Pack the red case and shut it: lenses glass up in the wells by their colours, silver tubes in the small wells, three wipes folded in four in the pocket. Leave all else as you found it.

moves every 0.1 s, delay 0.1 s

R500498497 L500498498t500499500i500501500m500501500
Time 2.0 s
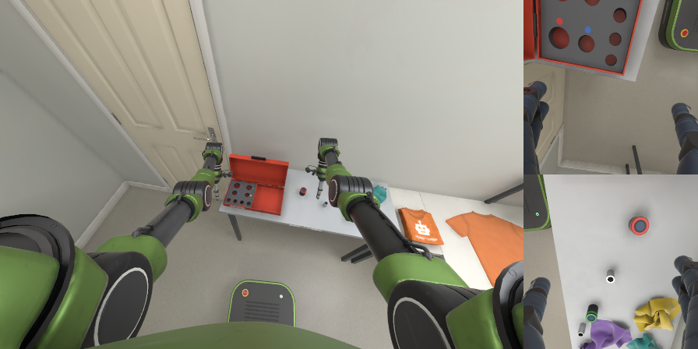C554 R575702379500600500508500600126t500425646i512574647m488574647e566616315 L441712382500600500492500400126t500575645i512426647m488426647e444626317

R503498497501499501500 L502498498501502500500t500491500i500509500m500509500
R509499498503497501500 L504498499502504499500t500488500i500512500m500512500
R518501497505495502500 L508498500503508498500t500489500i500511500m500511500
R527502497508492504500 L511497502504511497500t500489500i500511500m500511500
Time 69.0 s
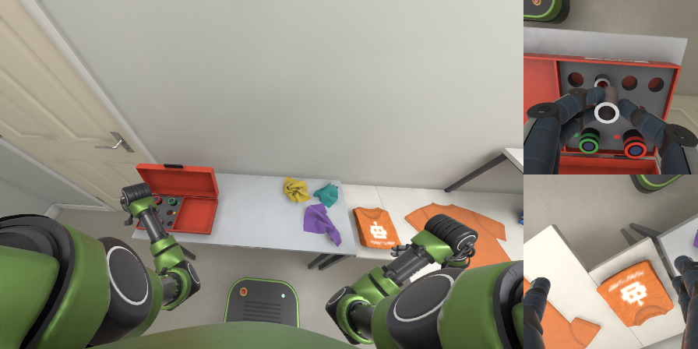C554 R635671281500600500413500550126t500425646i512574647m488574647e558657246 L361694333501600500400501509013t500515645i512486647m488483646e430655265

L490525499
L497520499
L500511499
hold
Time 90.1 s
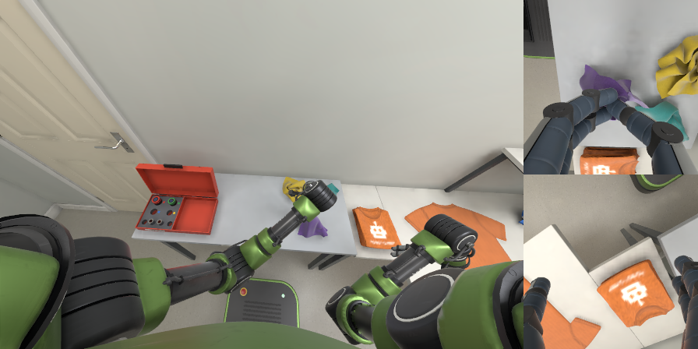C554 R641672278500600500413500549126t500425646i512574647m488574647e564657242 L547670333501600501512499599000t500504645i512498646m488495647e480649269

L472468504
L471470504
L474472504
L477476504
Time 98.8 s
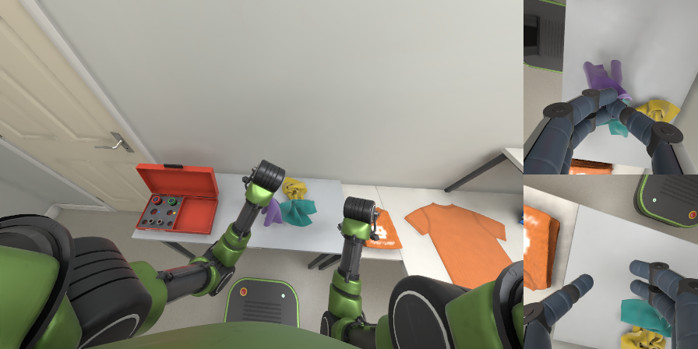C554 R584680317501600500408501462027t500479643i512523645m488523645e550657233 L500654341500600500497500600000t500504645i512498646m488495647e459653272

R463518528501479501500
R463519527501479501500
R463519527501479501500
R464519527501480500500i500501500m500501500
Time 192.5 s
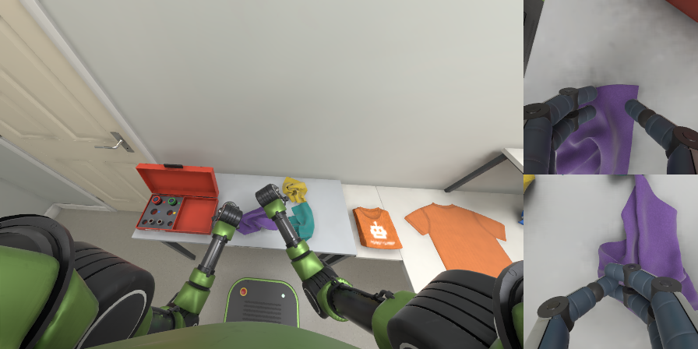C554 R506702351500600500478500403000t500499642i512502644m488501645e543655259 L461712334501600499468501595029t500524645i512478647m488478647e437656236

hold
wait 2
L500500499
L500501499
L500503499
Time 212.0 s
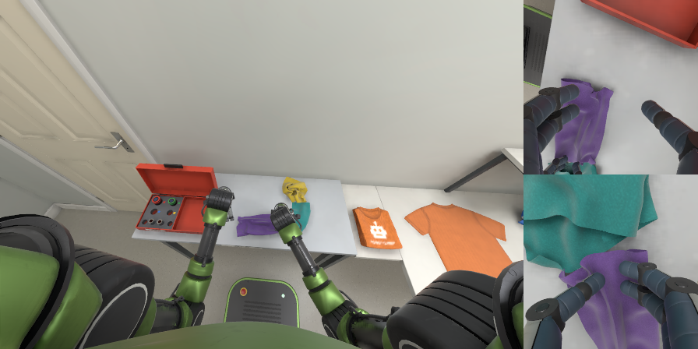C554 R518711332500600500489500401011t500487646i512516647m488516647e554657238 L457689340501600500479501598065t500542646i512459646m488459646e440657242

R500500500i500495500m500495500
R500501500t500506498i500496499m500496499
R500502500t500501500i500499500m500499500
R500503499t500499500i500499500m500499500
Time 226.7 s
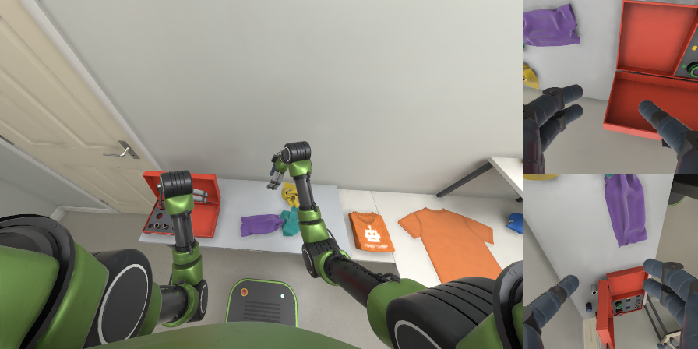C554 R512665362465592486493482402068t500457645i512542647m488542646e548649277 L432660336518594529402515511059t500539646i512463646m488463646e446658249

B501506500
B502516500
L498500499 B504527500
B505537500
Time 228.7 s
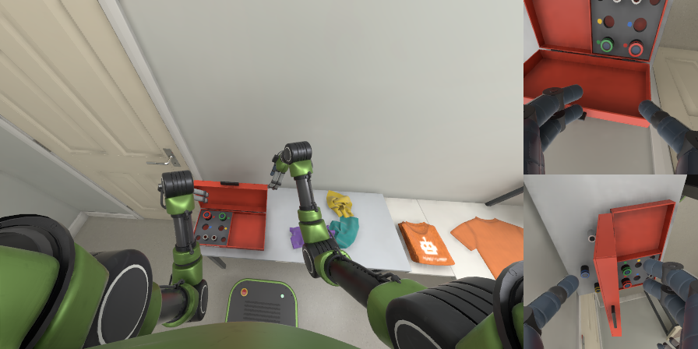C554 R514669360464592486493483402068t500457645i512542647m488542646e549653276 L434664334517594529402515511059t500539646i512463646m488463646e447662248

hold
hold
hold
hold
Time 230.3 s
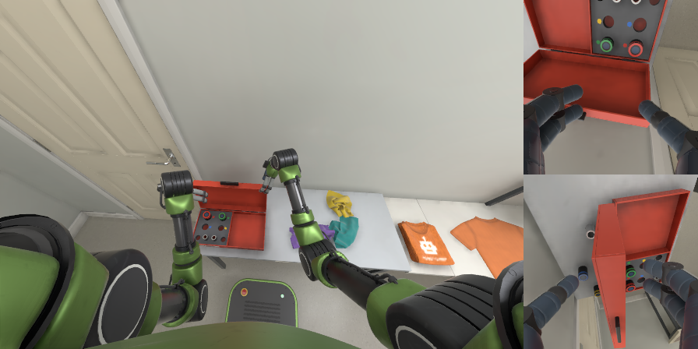C554 R502681362465592485493482402068t500457645i512542647m488542646e545654274 L433665335517594529402515510059t500539646i512463646m488463646e447662248

R494517496
R496513496
R497509497
R498505498
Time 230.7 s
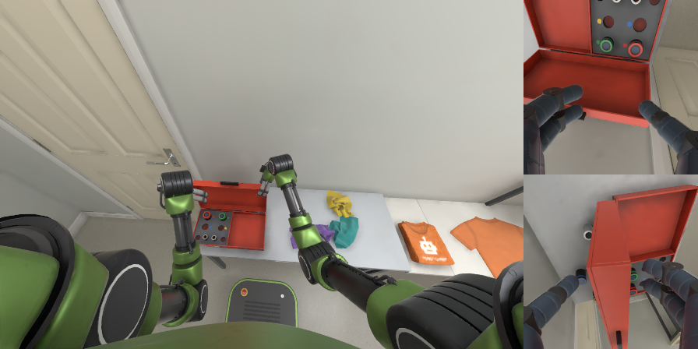C554 R500687361465592485493482402068t500457645i512542647m488542646e545655272 L433665335517594529402515510059t500539646i512463646m488463646e447662248

hold
hold
hold
Rt500504500i500496500m500496500
Rt500512500i500488500m500488500
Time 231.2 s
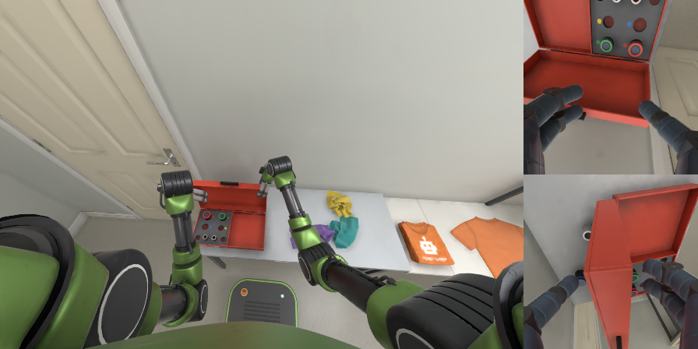C554 R499688361465592486493482402068t500457645i512542647m488542646e545655272 L433665335517594529402515510059t500539646i512463646m488463646e447662248

Rt500512500i500488500m500488500
Rt500504500i500497500m500497500
Rt500504500i500497500m500497500
Rt500503500i500496500m500497500
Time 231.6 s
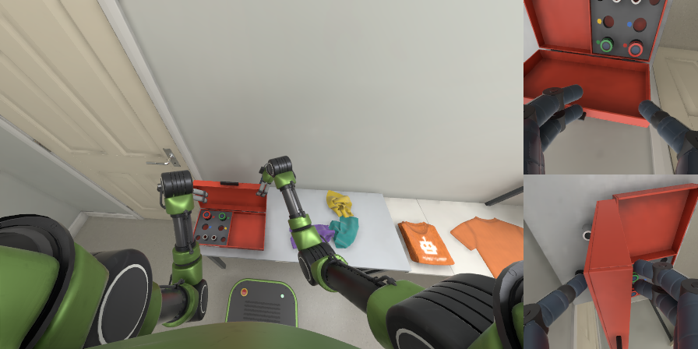C554 R499688361465592486493482402048t500467645i512532647m488532646e545655272 L433665335517594529402515510059t500539646i512463646m488463646e447662248

Rt500504500i500495500m500495500
Rt500501500i500499500m500499500
Rt500505499i500497499m500497499
Rt500502500i500499500m500499500
Rt500504499i500496499m500497499
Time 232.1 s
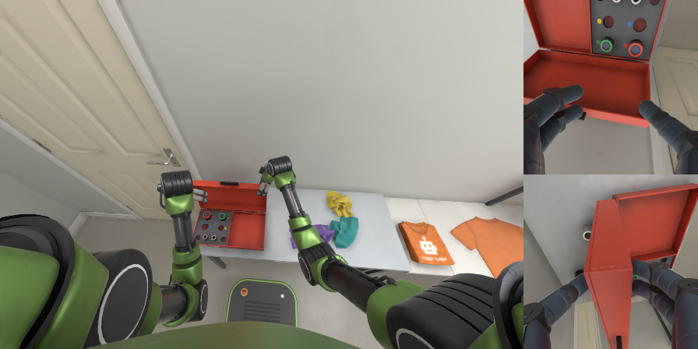C554 R499688361465592486493482402039t500472645i512528646m488528646e545655272 L433665335517594529402515510059t500539646i512463646m488463646e447662248

Rt500501500i500499500m500500501
Rt500499501m500500501
Rt500498501i500501501
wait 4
R500499498501500500500t500505500i500495500m500494500
R500498496502500500500
R500498494503500500500t500503499i500497499m500498499
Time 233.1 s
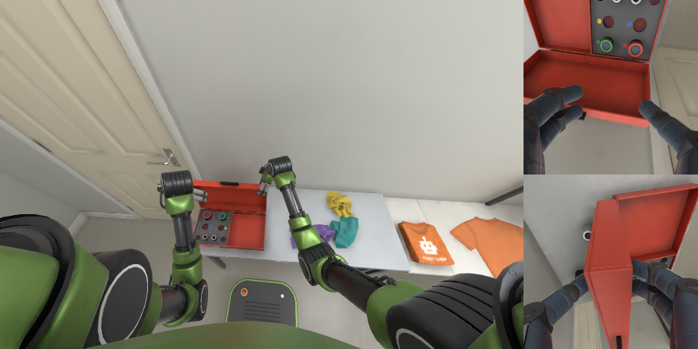C554 R499688361465592486493482402036t500473646i512526647m488527647e545655272 L433665335517594529402515510059t500539646i512463646m488463646e447662248

R500497492504500500500t500503499i500499499m500499499
R499497491505500500500t500502500i500499500m500499500
R499497491505500500500
R499498491505500500500t500502500
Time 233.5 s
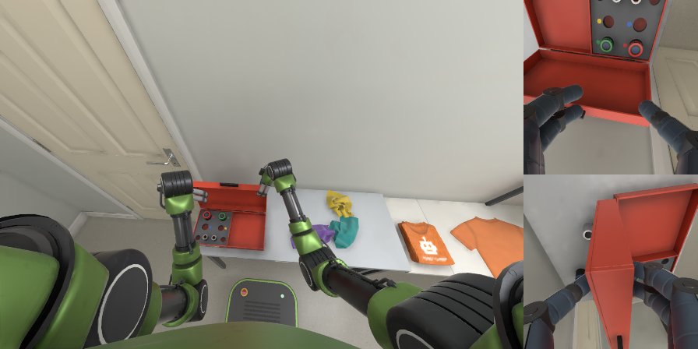C554 R499688358465593491493488401030t500476646i512523646m488523646e546657267 L433665335517594529402515510059t500539646i512463646m488463646e447662248

R500498492504500500500t500503500
R500498492504500499500
R500498491504500499500
R500499491505500500500t500502499
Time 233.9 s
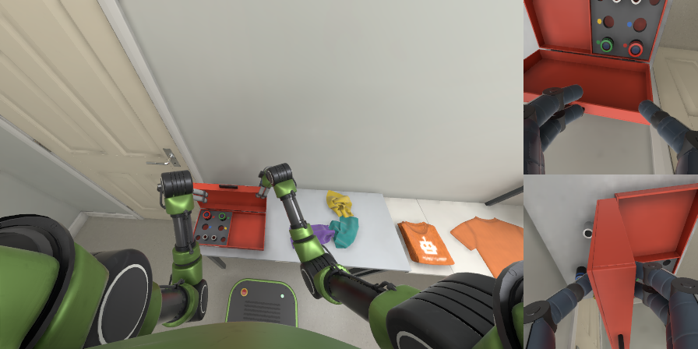C554 R499687357465594495493492401028t500477646i512522647m488522647e547658264 L433665335517594529402515510059t500539646i512463646m488463646e447662249

R500499491505500500500
R500499491505500500500
R500498491504500500500
R500499492504500500500
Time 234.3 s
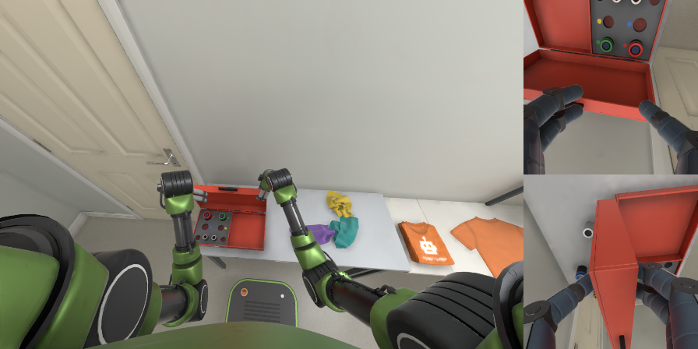C554 R499687354466594501493499400027t500478645i512522647m488522647e548659259 L433665335517594529402515510059t500539646i512463646m488463646e447662248

R500499492504500500500
R500499492505500500500
R500499491505500500500t500500499
R500499491505500499500t500499500
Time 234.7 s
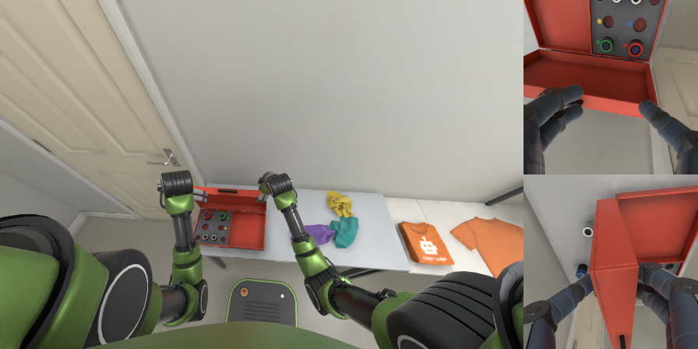C554 R499687351466594507493505400027t500478645i512522647m488522647e550661253 L433665335517594529402515510059t500539646i512463646m488463646e447662249

R500499491504500499500
R500499492504500500500
R500500492504500500500
R500500491505500500500t500501500
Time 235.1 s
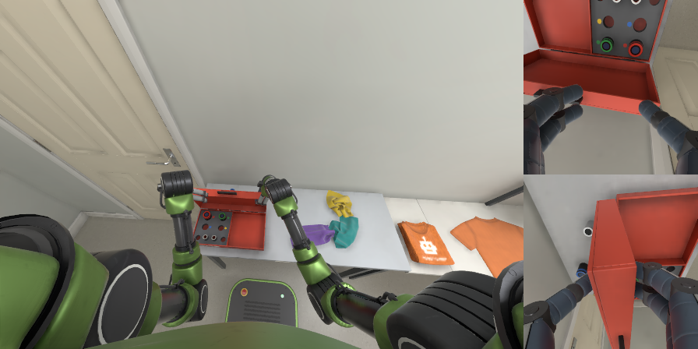C554 R498686349466593512493510401029t500476645i512522647m488522647e551661249 L433665335517594529402515510059t500539646i512463646m488463646e447662249

R500500491505500500500
R500500491505500500500
R500500492504500500500
R500500492504500500500t500501500
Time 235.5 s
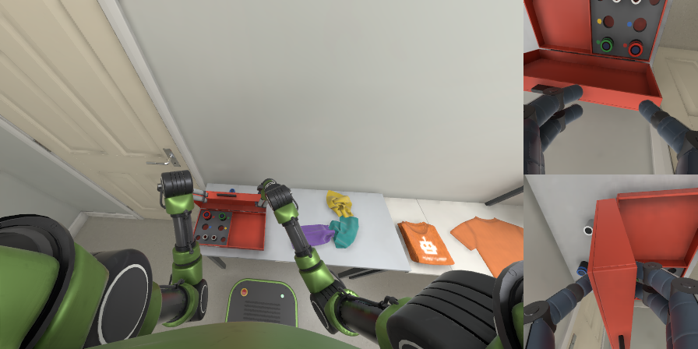C554 R498687346467593517493516402028t500477645i512522647m488522647e553662244 L433665335517594529402515510059t500539646i512463646m488463646e447662249

R500500491504500500500
R500500491505500499500
R500501491505500499500
R500501492505500500500
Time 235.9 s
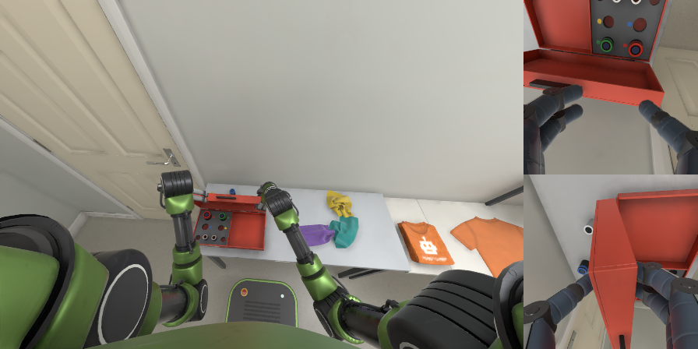C554 R498687344467592522493520402028t500477646i512522647m488522647e555662241 L433665335517594529402515510059t500539646i512463646m488463646e447662249

R500500492504500500500
R500500492504500500500
R500501492504500500500
R500502491505500500500
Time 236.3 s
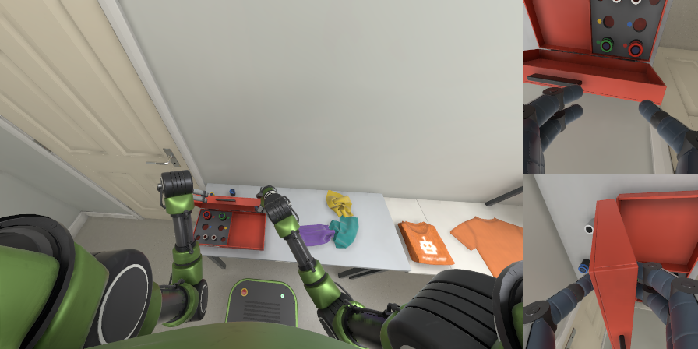C554 R498687341468591527493526404028t500477646i512522647m488522647e557662236 L433665335517594529402515510059t500539646i512463646m488463646e447662249

R499501492505500500500
R500501491505500500500
R500501492504500500500
R500501492504500499500
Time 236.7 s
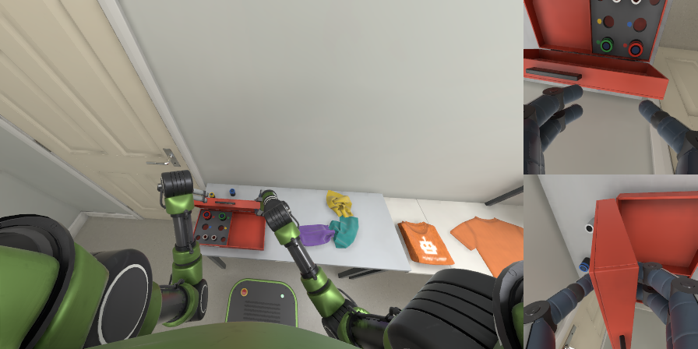C554 R498688339468589533493532406028t500477645i512522647m488522647e560662232 L433665335517594529402515510059t500539646i512463646m488463646e447662249

R500501492505500499500
R500501492505500500500
R500502492505500500500
R500502492504500500500
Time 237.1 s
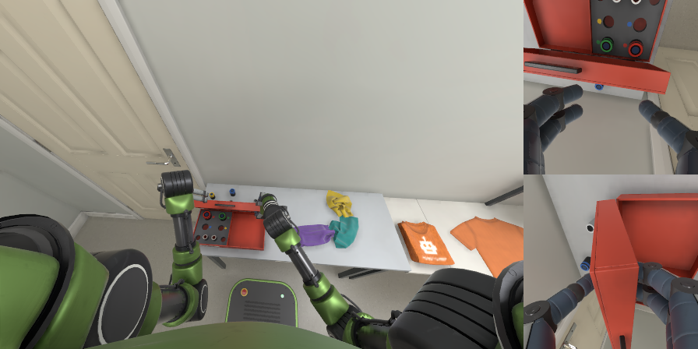C554 R498688337468587537493537407028t500477645i512522647m488522647e562662230 L433665335517594529402515510059t500539646i512463646m488463646e447662249

R499502492504500500500
R500502492504500500500
R500502492505500500500
R500502492505500500500
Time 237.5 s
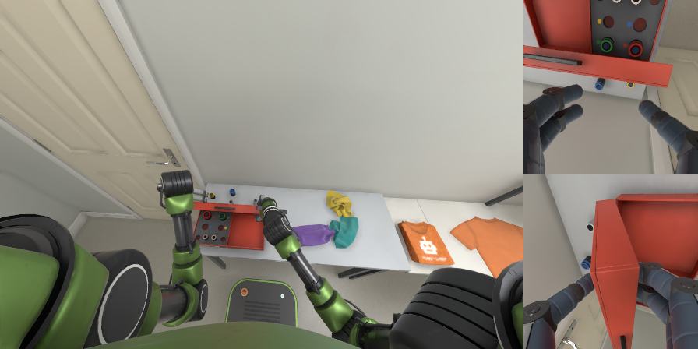C554 R497689334469585542493542410028t500478645i512522647m488522647e565661226 L433665335517594529402515510059t500539646i512463646m488463646e447662249

R500502492505500500500t500499500
R499502492505500499500
R499502492504500499500
R500503492504500500500
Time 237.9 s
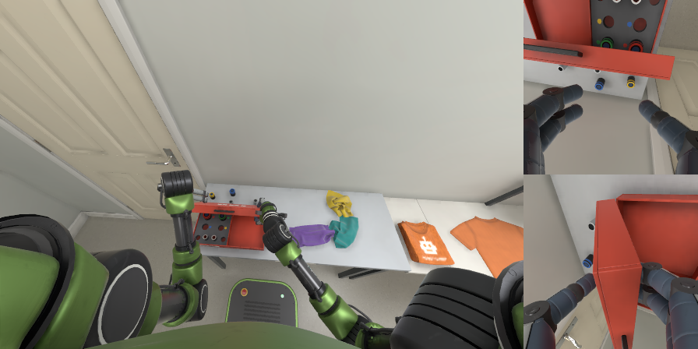C554 R497690332469583547494548412028t500477646i512522647m488522647e568661223 L433665335517594529402515510059t500539646i512463646m488463646e447662249

R500503492504500500500
R500503492505500500500
R500502493504499500500
R499502494504499500500
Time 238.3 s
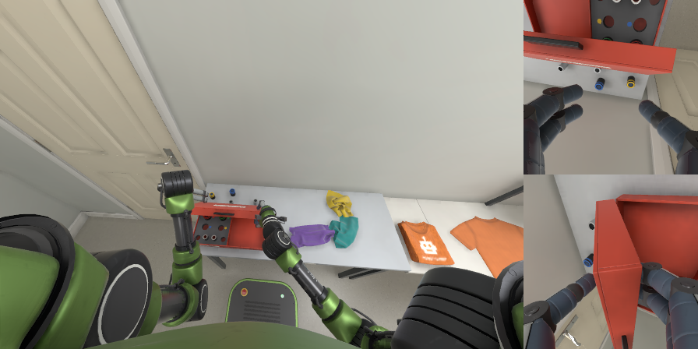C554 R497691329469580551494552415028t500477646i512522647m488522647e571660221 L433665335517594529402515510059t500539646i512463646m488463646e447662249

R500500496
hold
hold
hold
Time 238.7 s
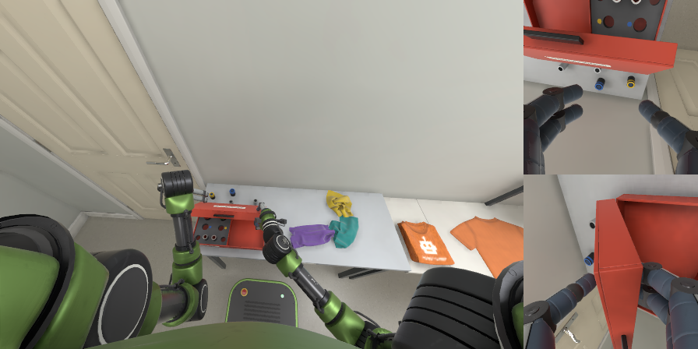C553 R498686336469579553495554416029t500477646i512522647m488522647e574654229 L433659342517594529402515510059t500539646i512463646m488463646e448657256

L503502504t500498500i500501500m500501500
L507504510499500501500t500493499i500505500m500505500
R500500499m500499500 L512508519497500502500t500497500i500502500m500502500
L516511526496500503500t500501500
L519513532496500503500t500502500i500499500m500499500
